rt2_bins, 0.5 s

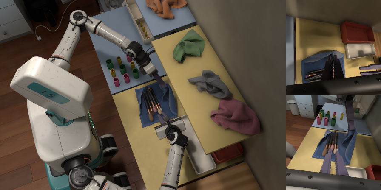R 458 -10 114, 0 77 -64, 100 0 0, 13. L 530 143 130, 35 -46 -81, 1 -87 50, 4. Base. Camera 267 -600 1515, 9 46 -88, 93 -35 -9

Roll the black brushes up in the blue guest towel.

0 99 155 124 117 129 128 188 150 129 109 112 133 124 255 128 128 128
